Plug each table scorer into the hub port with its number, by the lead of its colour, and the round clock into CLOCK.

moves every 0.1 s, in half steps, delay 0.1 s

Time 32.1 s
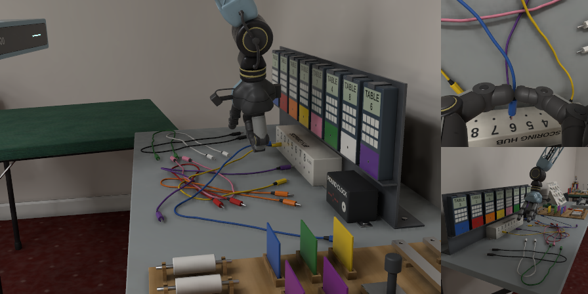C516 R515586557503597524481477596000t500487657i530617664m500510660r470614665e451424513

R475504626506498499500
R499522602506500499500
R527540575506500499500
R541548539r500501499
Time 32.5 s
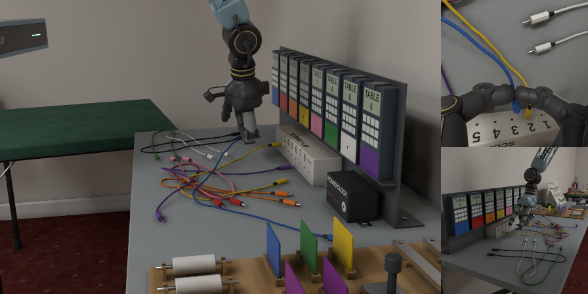C516 R512589581504596527480474594000t500487657i530617664m500509660r470614665e456424526

R537540516502498498500t500503498m500495497r500500499
R522520505i500501499m500494497r500499501
Rt500504498m500493497
Rm500492496r500497502
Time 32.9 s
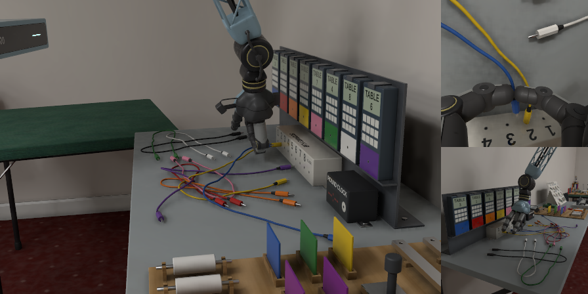C516 R518596585503596529479472594000t500487657i530616664m500509660r470614665e461434528

Rt500505498i500500499r500495503
R502500498t500506497i500499500m500491495r500495503
R511500494m500490495r500494504
R522500490t500507497i500501499m500489494r500494504
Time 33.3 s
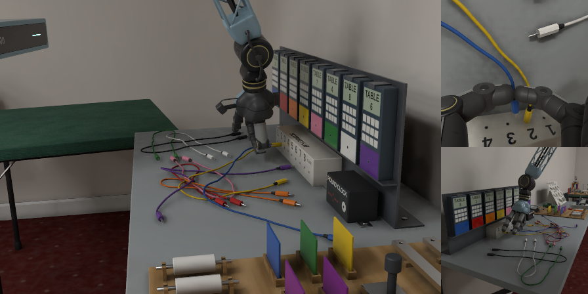C516 R519596585504596529479472594000t500488657i530610669m500509660r470609668e461434528

R527502489t500507496i500503498m500488493r500494503
R527504489t500508496i500503498r500495503
R519504496t500508495i500502498m500487492r500495502
R514504501t500509495m500486491r500495502
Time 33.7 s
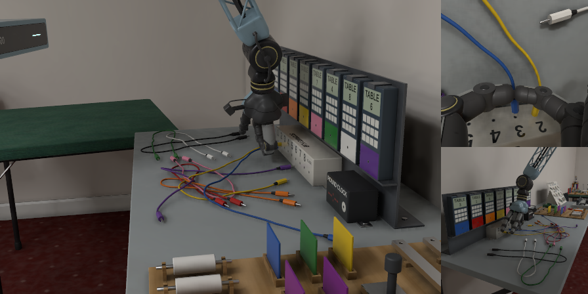C516 R524597583504596529479472594000t500488658i530609669m500509660r470602673e462437527

R511506504i500500499m500485491r500495502
R509508504i500502499r500496502
R509504504t500510494m500484490
R509500504500502498500t500509495m500485491r500499501
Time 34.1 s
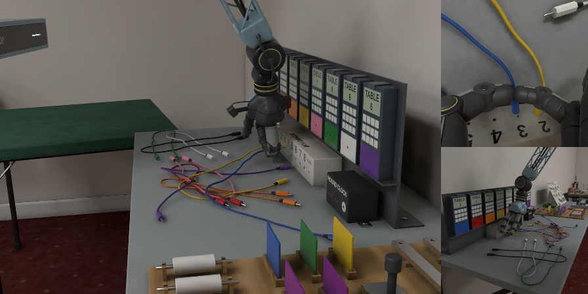C516 R526598583504596529479472594000t500488658i530605672m500509660r470596675e463439527

R505500505501502496500i500505497r500503499
R506500509502504492500t500510494i500504497m500484490r500505498
R506500511502506490500i500504497m500483490r500506497
R505500513502506490500t500511494i500504497m500483489r500506497
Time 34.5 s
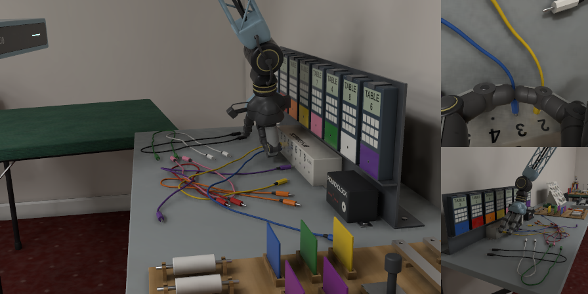C516 R526598584507595530480472594000t500488658i530610669m500509660r470599674e463439528

R505498513502504490500t500511493i500501499m500482488r500505497
R506500511502504490500t500512493i500499500m500481488
Ri500498501m500481487
R503498503t500513492i500496502m500480487
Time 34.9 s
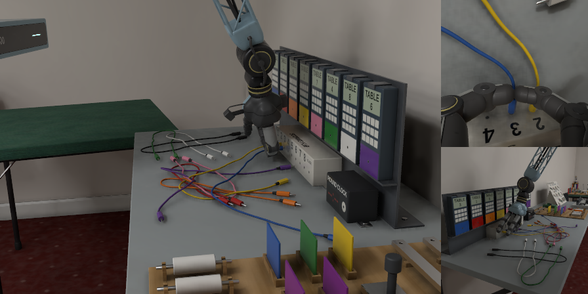C516 R527598587514594531482472594000t500488658i530610668m500509660r470605671e463437529

R504498501500500498500i500495503m500479486r500499500
hold
Rt500514491i500496503m500478485r500499501
R506498501
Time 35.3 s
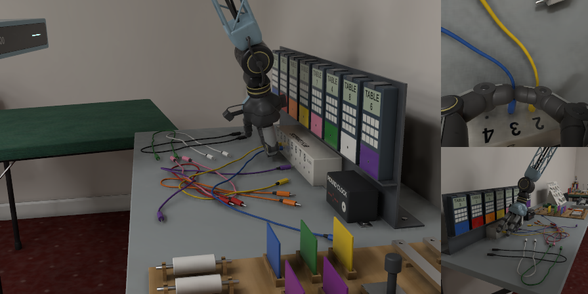C516 R527598587515594531482472594000t500488658i530606671m500508660r470604671e462437529

R510496502500496498500t500515490i500497502m500477484r500498501
R516494501501492496500t500516490i500499500m500476483r500497501
R528494504501490496500
R534494505501492496500t500517489i500499500m500475482r500498501
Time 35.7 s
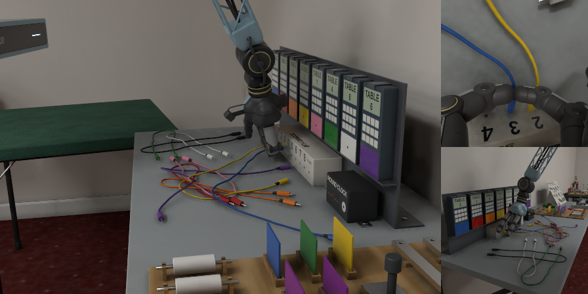C516 R528598587515594531478472594000t500488658i530603673m500508660r470601673e463438528

R529494506i500497502m500474482
R529490506
Rt500518487i500496502m500473480r500498501
R529492506
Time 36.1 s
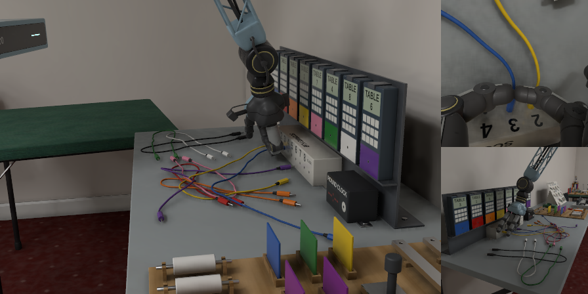C516 R528598587514594532476472593000t500488659i530601674m500508660r470600673e463439527

R529492506499498496500t500519487m500472479r500497502
Rt500519486i500498501m500471478
hold
R527492506t500520486i500497501r500498501
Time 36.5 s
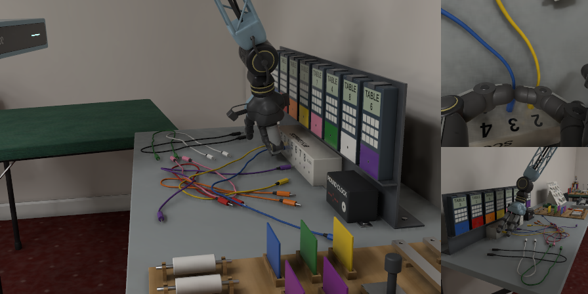C516 R528598587514594531476473593000t500488659i530598675m500508660r470598675e463439528

R516494503
R504496499
R500498498
R498498500r500499500
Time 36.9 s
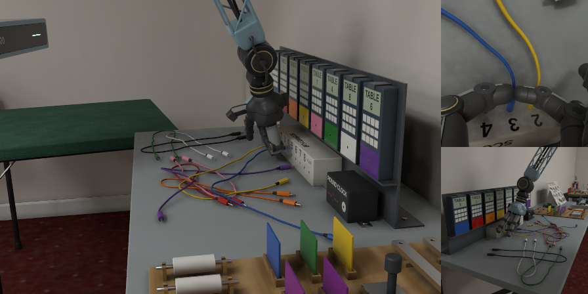C516 R528598587515594531475473593000t500488659i530595676m500509660r470596676e463438527

Rt500513490i500508496m500479485r500506497
R500496500t500501496i500517491m500496494r500519489
Rt500492500i500523486m500508499r500522487
R500496500t500491500i500519487m500511500
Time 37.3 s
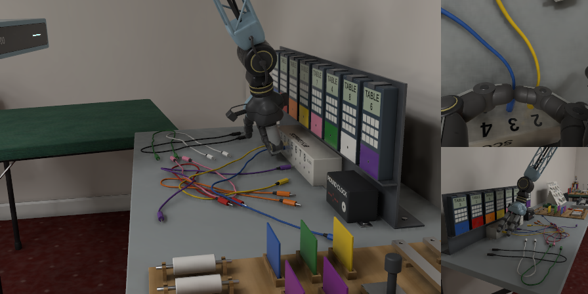C516 R528598587515594532475473593000t500487658i530606670m500509659r470607670e462438527

R500494500t500491500i500514489m500512502r500513490
R496492499t500496500i500509493m500506502
R492486498i500505496m500501501r500506495
R486480497m500499500
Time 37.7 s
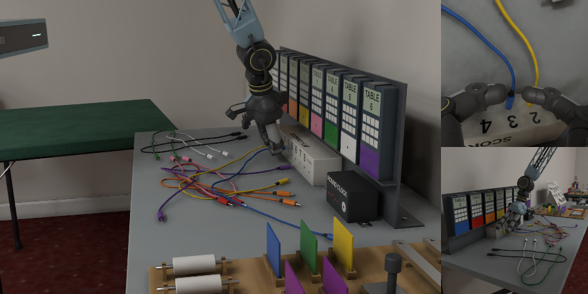C516 R528596587515594532475473593017t500479658i530624657m500519660r470623658e462437527

R484480497
R482486496
R488492498
hold
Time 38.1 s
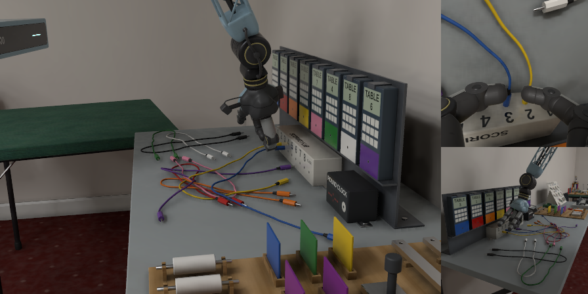C516 R525593586515594532475473593017t500479658i530625657m500519660r470625657e460433526

hold
hold
R498484491497494503500
R497472475493488505500
R495470438491482504500
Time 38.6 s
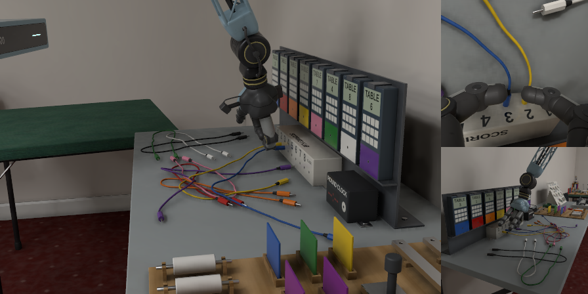C516 R524592585514594531474473593017t500479658i530625657m500519660r470625657e459432526

R488482403489478506500e480484459
R487490381486476507500e479488453
R485496378484476507500
R485500376485478505500
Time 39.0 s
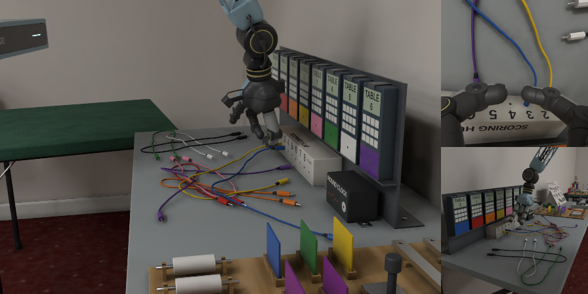C516 R522587568506597525461479590017t500479658i530625657m500519660r470625657e455428518

R484502374485478505500
R484500374485480505500
R485502378485480503500
R485510386485480503500
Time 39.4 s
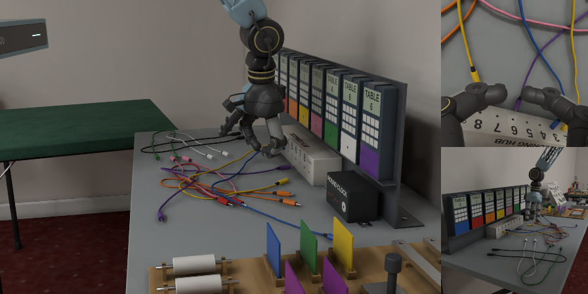C516 R519587541500599515447487584017t500479658i530625657m500519660r470625657e451427508

R487522399485480503500
R491534435489484502500
R496540471492490500500
R499528494
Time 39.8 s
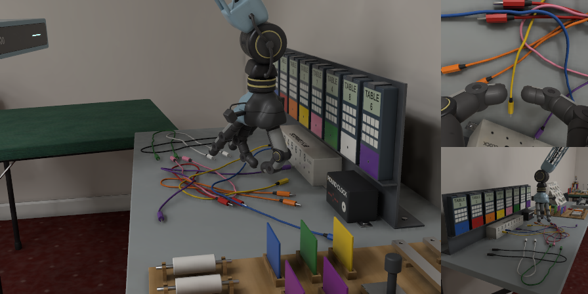C516 R516591521497600506436493577016t500479658i530625657m500519660r470625657e450430502

hold
hold
hold
hold
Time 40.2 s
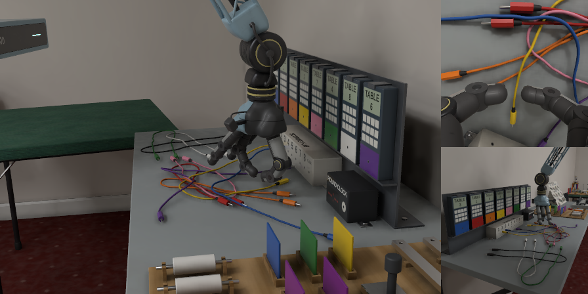C516 R516595520497600504435495576016t500479658i530625657m500519660r470625657e451432504

hold
hold
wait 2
R512502513
R525508526
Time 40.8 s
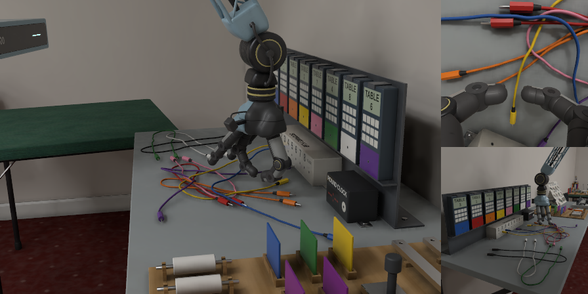C516 R516595520497600504435495576016t500479658i530625657m500519660r470625657e451431504

R542516542500502502500
R550520545
R540524535
R521528519t500502500m500498500
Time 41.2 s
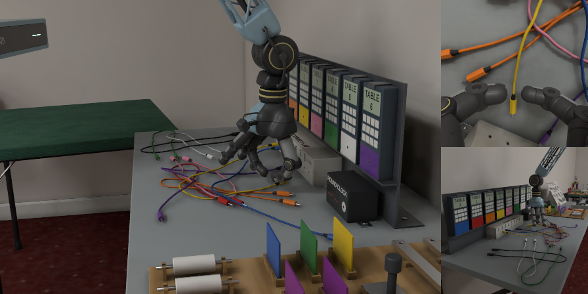C516 R523598527496600504436494576016t500479658i530625657m500519660r470625657e456437509

R507528506t500505500m500495500
R500524500m500495500
R498514500t500505500m500495500
Rt500504500m500495500
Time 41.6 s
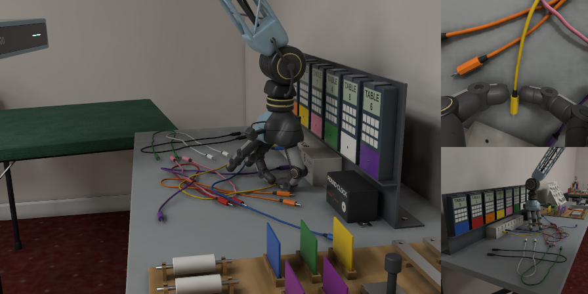C516 R526603530496600504436494577009t500482658i530625657m500515660r470625657e459443511

Rm500495500
Rt500503500m500495500
R500502500t500503501m500499500
R500498500t500502499i500499501m500495497r500499501
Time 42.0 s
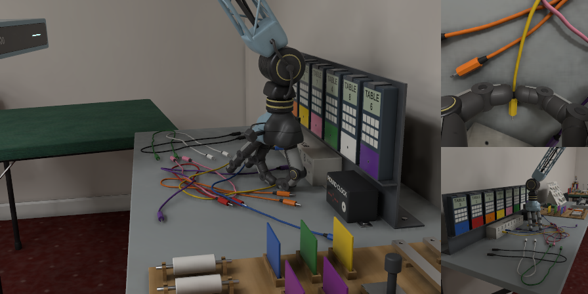C516 R526603530496600504436495577001t500486658i530625657m500510661r470625657e459443511

R500492500502500502500t500502499i500496503m500494497r500498502
R498484500503500503500i500495504r500497503
R498472498505500503500i500495504
R498464498507500506500t500503498i500496504m500494497r500497503
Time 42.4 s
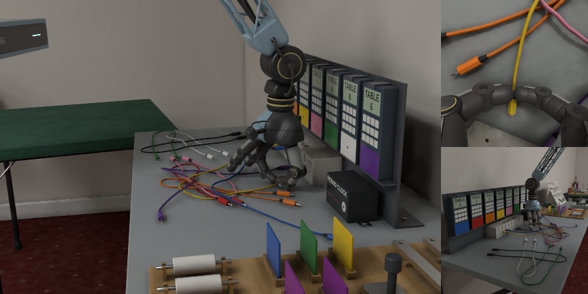C516 R526602530495600505436493576000t500486658i530621660m500509660r470623658e459442510

R498464498509500508500t500504498i500494505m500493497r500496503
R499472496509500506500i500493505m500493496r500495504
R499484496t500505498i500497502m500492496
Rt500506497i500496503m500491495r500499500
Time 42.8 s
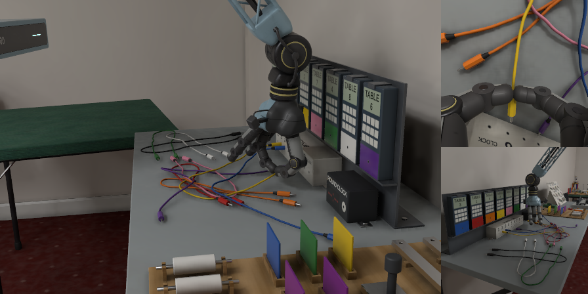C516 R526595529491599510436487576000t500486658i530615665m500508660r470616664e456441505

Ri500494504r500500499
Rt500507496m500489493r500501500
Rr500502499
Ri500495503m500488493r500502499
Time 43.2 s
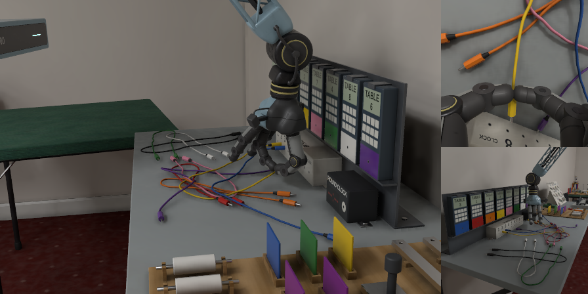C516 R526594529491599511436486576000t500487658i530609669m500508660r470611669e455440504

Rt500508495i500495503m500487492r500498501
R498500498i500494503m500486492
hold
R500500500t500509495i500495503m500485491r500502499
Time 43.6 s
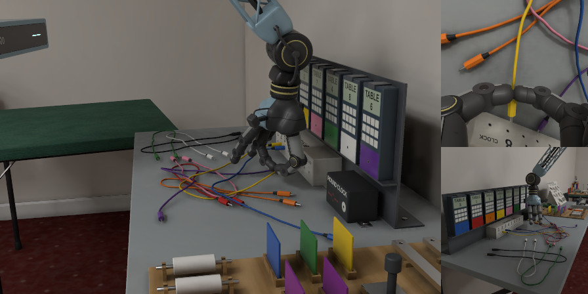C516 R526594529491599511436486576000t500487658i530604672m500508660r470607671e455440504

Ri500494503r500503498
hold
hold
R480490496500510502500
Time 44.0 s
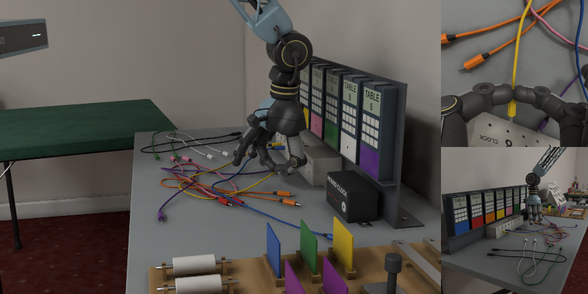C516 R526595529491599511436486576000t500487658i530597675m500507660r470606672e455440504

R457478489500524502500
R431466469500546500500t500511494i500499500m500483490
R413464449500566500500t500513492m500481487
R414476424500580500500m500479486
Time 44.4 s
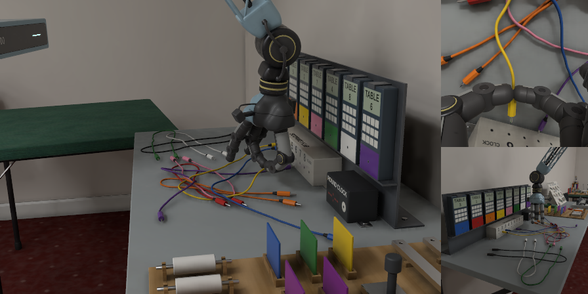C516 R518591526493599512450486586000t500487658i530596676m500507661r470605672e451432502

R427490413500586500500t500514491i500501499m500478485
R434498406500588502500i500503499m500478484r500504497
R438500405500586502500t500515491i500504498m500477484r500505496
R438500405500586502500t500515490i500504498m500476483
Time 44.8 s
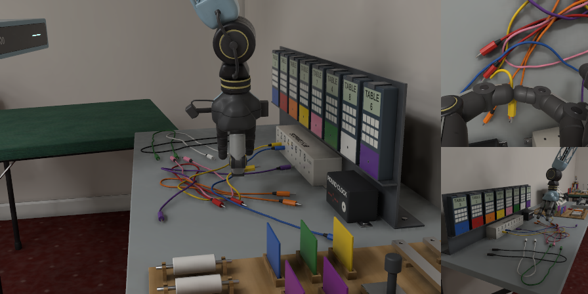C516 R502588509501599513508486599000t500487658i530596675m500507661r470605672e441420497

R438500405500586502500t500516490i500503499r500506496
R440500406500586500500t500516489m500475481
R440502406498586500500
R445512415500584502500t500517488i500499500m500473480
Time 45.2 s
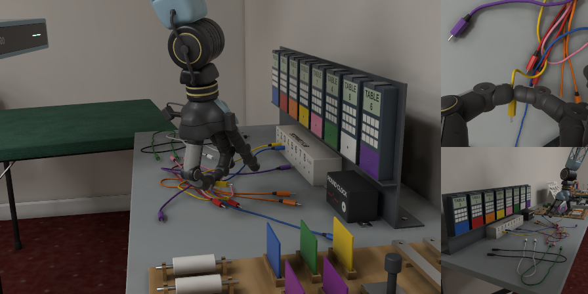C516 R489588490508599511565487575000t500488658i530601673m500508661r470607671e434415491

R454524429500576502500
R472534457500554502500t500518488i500498501m500472479r500502499
R488538481498530502500
R497542495498514502500t500519487i500498501m500471478r500501499
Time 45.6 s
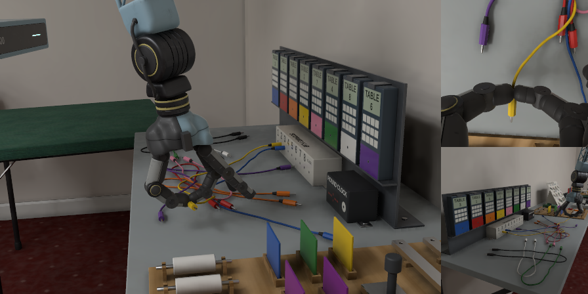C516 R480592475512599505594487531000t500488658i530599674m500508661r470608670e432416488

R498544498498508500500i500498501m500470477
R498538498500506500500t500518487i500497501m500471478r500498501
R498530500t500516489i500497501m500474481r500497502
R500516500t500510492i500505497m500482487r500502499
